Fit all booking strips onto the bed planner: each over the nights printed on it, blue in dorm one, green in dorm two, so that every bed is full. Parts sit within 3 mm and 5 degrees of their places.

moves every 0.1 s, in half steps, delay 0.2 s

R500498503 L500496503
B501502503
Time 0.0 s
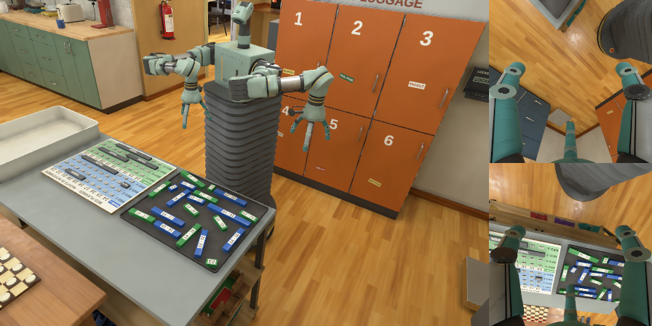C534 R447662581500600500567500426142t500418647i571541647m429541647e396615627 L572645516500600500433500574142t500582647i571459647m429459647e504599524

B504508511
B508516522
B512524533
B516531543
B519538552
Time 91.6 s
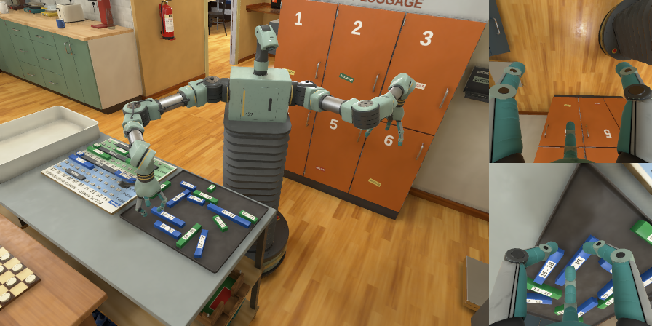C534 R427707468499600500548500588045t500469646i526515646m474515646e401639533 L670660560500600500400500499142t500582647i571459647m429459647e620615514

R575526456500506500500
R549530474
R523522488
R507510498498500499500
hold
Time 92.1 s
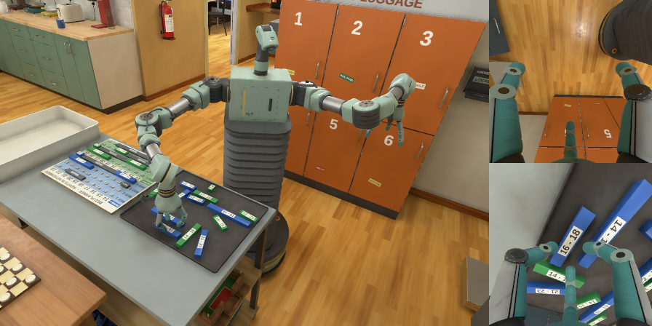C534 R443713458499600501551500586045t500469646i526515646m474515646e414643521 L670660560500600500400500499142t500582647i571459647m429459647e620615514

hold
hold
hold
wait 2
R497498503
hold
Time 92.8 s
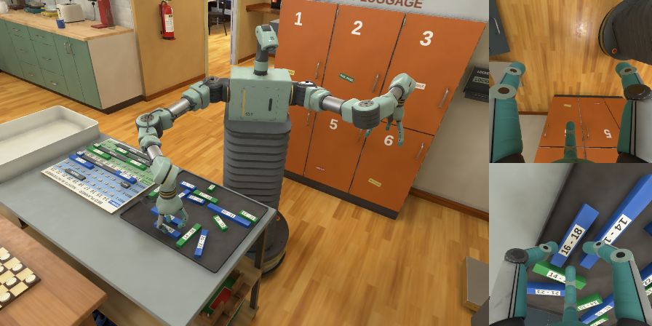C534 R443713457500600500551500586045t500469646i526515646m474515646e414644521 L670660560500600500400500499142t500582647i571459647m429459647e620615514

hold
hold
R497512503500502500500
R495524503t500504500i497498500m503498500
R495528503t500512500i491494500m510494500
R497520503i491494500
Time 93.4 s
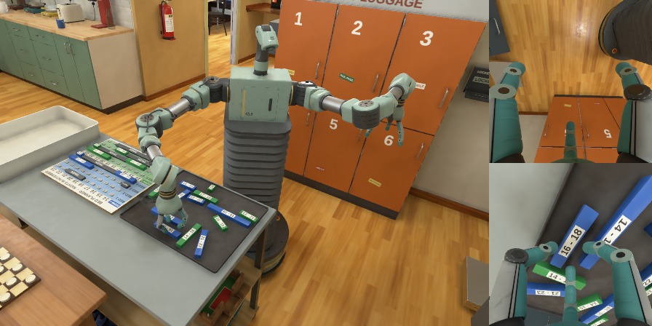C534 R443715458500600500552500585045t500469646i526515646m474515646e414645522 L670660560500600500400500499142t500582647i571459647m429459647e620615514

R499510502t500512500i490494500m510494500
Rt500504498i497497498m503497498
Rt500512494i488491493m512491493
Rt500520489i480485486m521485486
Rt500523488i478484485m522483485
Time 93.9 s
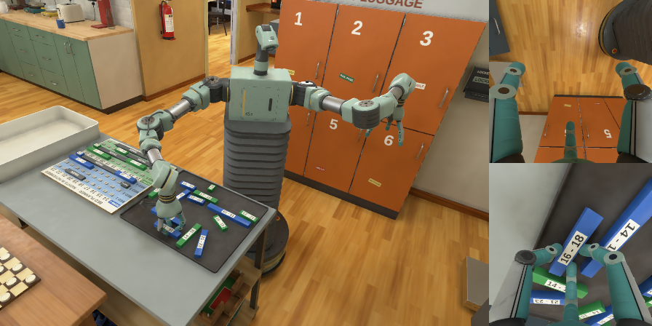C534 R442718457500600500552501585029t500477648i519512647m482513647e415647522 L670660560500600500400500499142t500582647i571459647m429459647e620615514

Rt500523488i484485488m516484488
R499494504t500522489i493484493m507484493
R499484504i495484494m505483493
R500470503
R497456503t500523488i497483494m503482493
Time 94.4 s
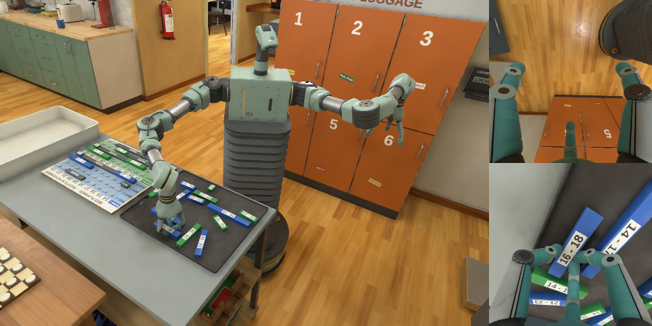C534 R442718458500600500552500585017t500477647i507511642m493511642e414646522 L670660560500600500400500499142t500582647i571459647m429459647e620615514

R489450509
R473448519i498482494m502482494
R446458535
R419468552i499483495m501482495
R393482569
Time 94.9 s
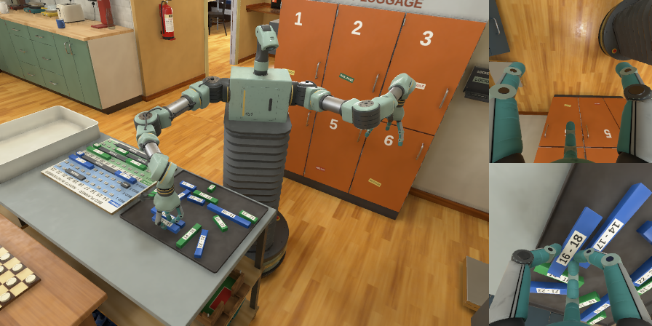C534 R439708459500600500552500585017t500476647i508510642m493510642e409640525 L670660560500600500400500499142t500582647i571459647m429459647e620615514

R378490577t500525487i500482495m500482495
R371496582
R370496584i501482496m499481495
R372496585
R370498584
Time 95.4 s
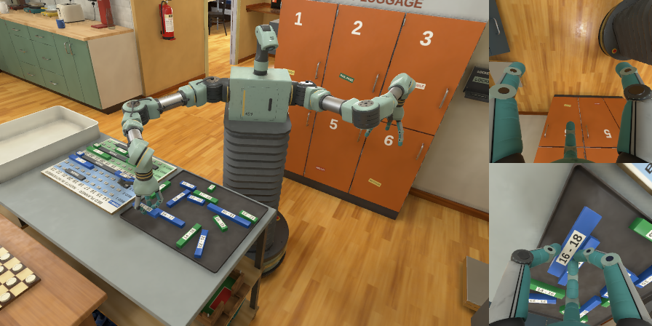C534 R414706475500600500552500585017t500475647i508509642m492509642e392637545 L670660560500600500400500499142t500582647i571459647m429459647e620615514

R371498582
R371498582502500501500
R373496583
R372498585
R373498583
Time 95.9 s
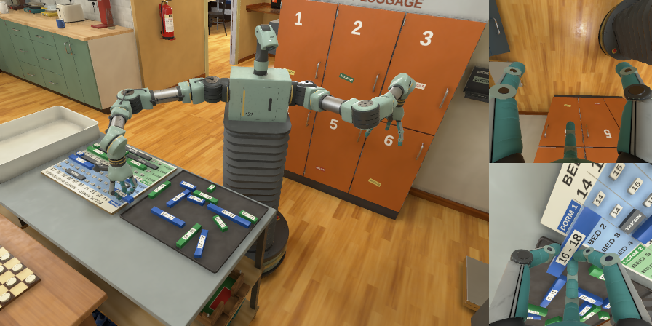C534 R384706494500600500552500585017t500475647i509509643m492509643e382634566 L670660560500600500400500499142t500582647i571459647m429459647e620615514

R374500582t500527486i502483495m499482495
R384504577
R399510566500498500500t500524489i487489489m513488489
R426514550
R451516532
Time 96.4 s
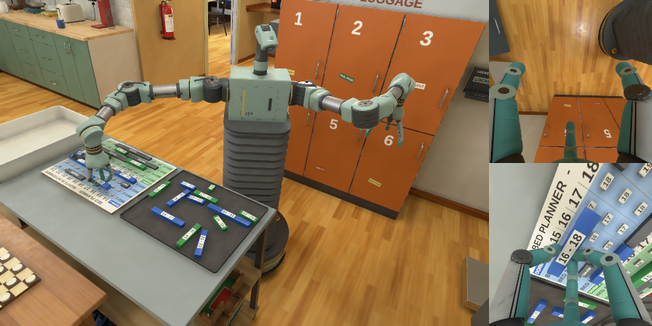C534 R355707513500600500552500585017t500475647i509509643m492509643e380633578 L670660560500600500400500499142t500582647i571459647m429459647e620615514

R477510517
hold
hold
hold
hold
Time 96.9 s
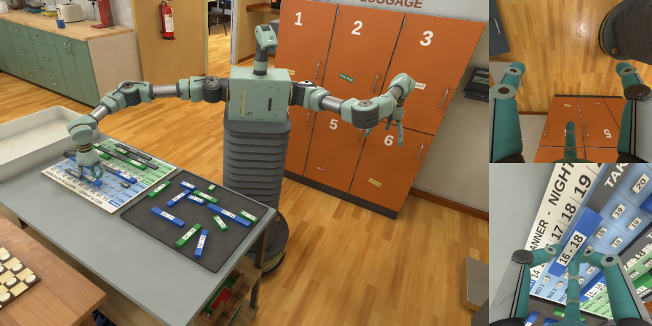C534 R346710519500600500551500586016t500476647i507510642m494510642e380633578 L670660560500600500400500499142t500582647i571459647m429459647e620615514

hold
R504496501
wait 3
R503506503
R503516503499500502500
R503520503
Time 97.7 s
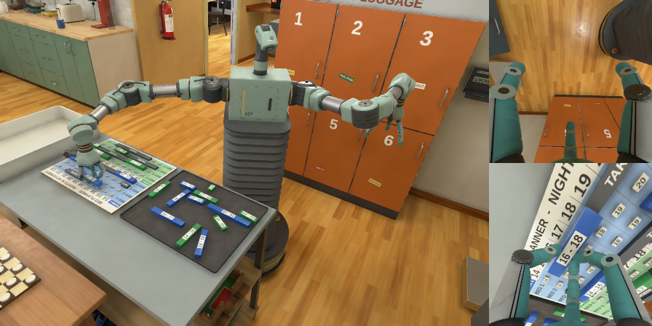C534 R346710518500600500551500586016t500476647i507510642m494510642e380633578 L670660560500600500400500499142t500582647i571459647m429459647e620615514

R502518501
R502512501
R500508503i489489491m511487491
R500504503t500517492i494493495m505491495
Rt500505498i506500502m492498502
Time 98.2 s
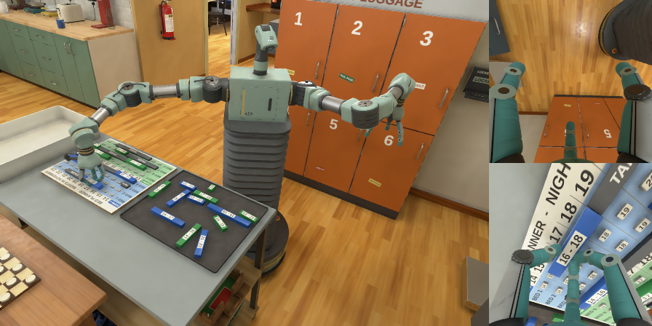C534 R347714518500600500551500586016t500476647i507510642m494510642e380634577 L670660560500600500400500499142t500582647i571459647m429459647e620615514

Rt500497500i515505505m483503505
Rt500495500i517505505m482503505
Ri517505504m483505504
Ri509500502m489502502
Ri503499500m497500500
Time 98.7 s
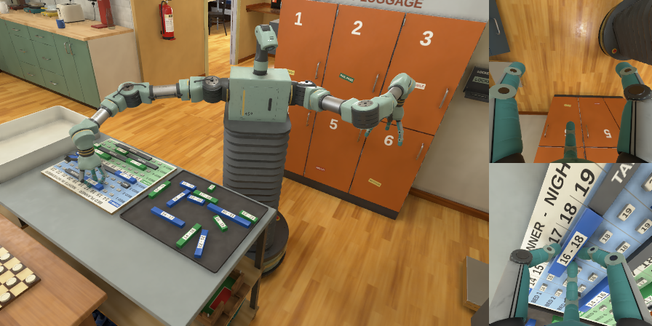C534 R346715519500600500551500586035t500473646i520515646m479513646e380635577 L670660560500600500400500499142t500582647i571459647m429459647e620615514

Rm502499499
R503492503i498499499
R503486503i499499500
R502476501
R504468501500502500500
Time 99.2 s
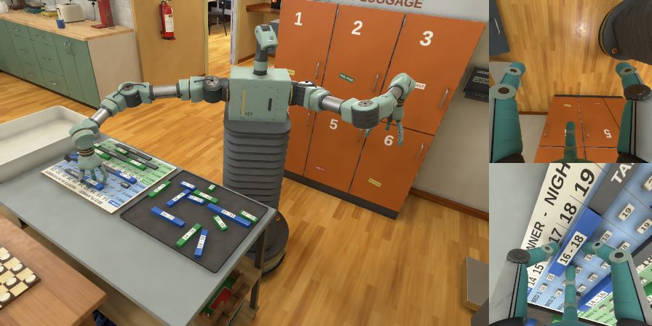C534 R346714519499600500551500586041t500472646i525514646m475515646e380634578 L670660560500600500400500499142t500582647i571459647m429459647e620615514

R516466500500508500500
R532468496500516500500
R562474490500530500500
R591480486500544500500
R619486481500558500500
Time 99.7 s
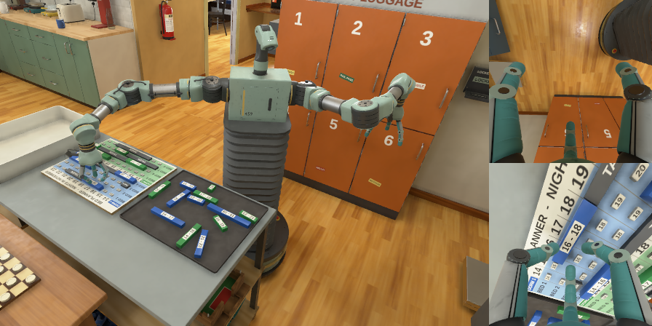C534 R352708517499600500559500580041t500472646i524514647m475514646e379632581 L670660560500600500400500499142t500582647i571459647m429459647e620615514

R639492477498568499500
R646496475498574499500
R648496475498574499500
R647498476500574500500
R647496473500574500500
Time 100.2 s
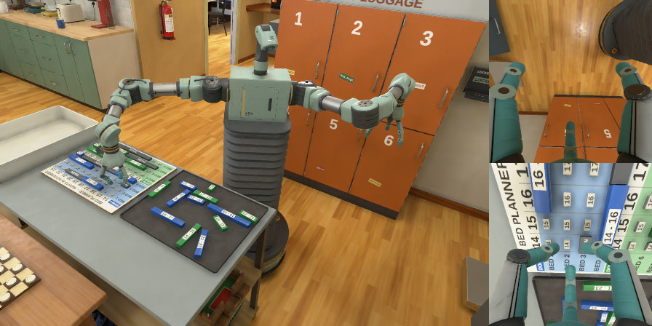C534 R382707512499600500591501540041t500472646i524514647m475514646e379632581 L670660560500600500400500499142t500582647i571459647m429459647e620615514

R646498475500576497500e513514432
R646498475500576497500
R646498475498576499500
R644504476500574500500
R635512479501568498500
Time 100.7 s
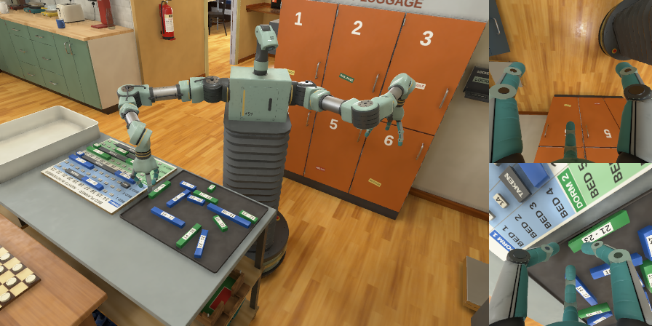C534 R416707505499600500598501482041t500472646i524514647m475514646e382636566 L670660560500600500400500499142t500582647i571459647m429459647e620615514

R616518481500560497500
R585526486498546499500
R555530492498530499500
R528522498
R510508501500506500500
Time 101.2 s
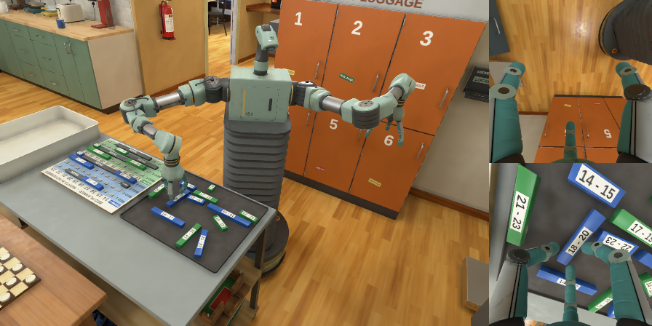C534 R440712501499600500582501443041t500472646i524514647m475514646e390644550 L670660560500600500400500499142t500582647i571459647m429459647e620615514

R502500501
hold
hold
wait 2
R497498503
R496498502
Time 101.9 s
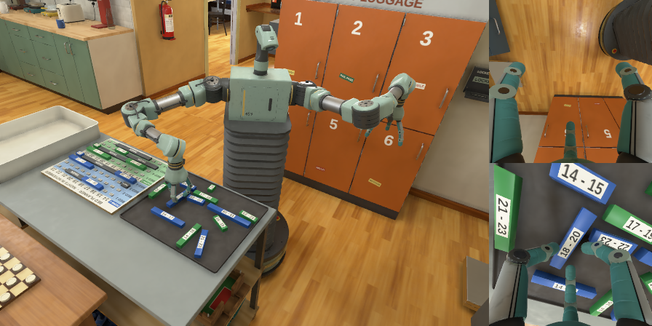C534 R441713500499600500581501441041t500472646i524514647m475514646e391645549 L670660560500600500400500499142t500582647i571459647m429459647e620615514

hold
R499498502
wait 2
R500502503500500497500
R502508501
R500516500
